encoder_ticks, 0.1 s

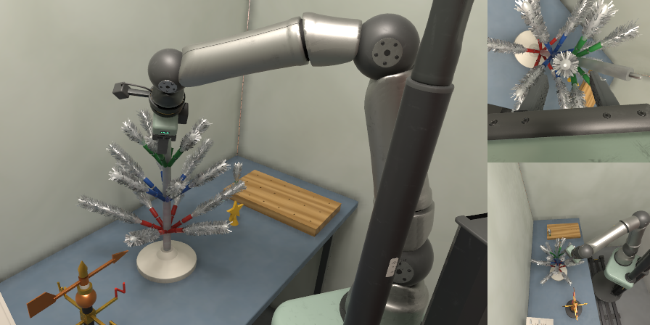R joints -51 11 7 99 -38 58 -5, 423 377 406, 58 -3 -82, 80 -17 58, 58. Torso joints 547. Base. Camera -441 520 787, 83 -33 -45, -33 -94 8
1473,2172,2127,3170,1612,2705,1990,58,547,0,0,2048

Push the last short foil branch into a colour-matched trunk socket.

1490,2095,2126,3221,1640,2718,1956,58,547,0,0,2048
